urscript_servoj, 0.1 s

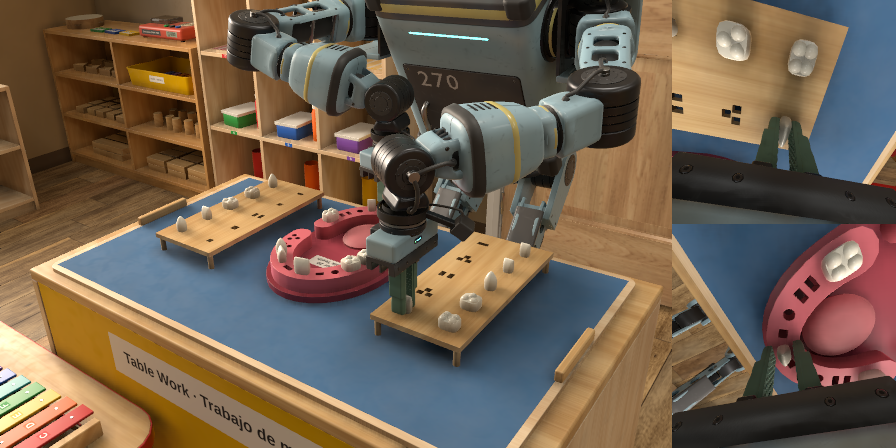R joints 121 12 -105 111 -94 75 22, 380 8 61, -1 1 -100, 98 -21 -1, 23. L joints 112 25 -90 63 84 -84 -52, 641 202 60, 0 0 -100, 100 -1 0, 13. Torso joints 360. Base. Camera 1343 658 586, -70 -57 -43, -62 79 -5
servoj([2.1188, 0.2033, -1.8405, 1.9432, -1.6460, 1.3080, 0.3862]) # right
rq_move(202) # right
servoj([1.9530, 0.4404, -1.5659, 1.1020, 1.4740, -1.4607, -0.9094]) # left
rq_move(226) # left
set_torso([0.360])
set_base([0.000, 0.000, 0.0000])

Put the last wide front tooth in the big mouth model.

servoj([2.1518, 0.2052, -1.8323, 1.9548, -1.6137, 1.3102, 0.3877]) # right
servoj([1.9702, 0.4470, -1.5585, 1.1163, 1.4802, -1.4804, -0.8945]) # left
rq_move(237) # left
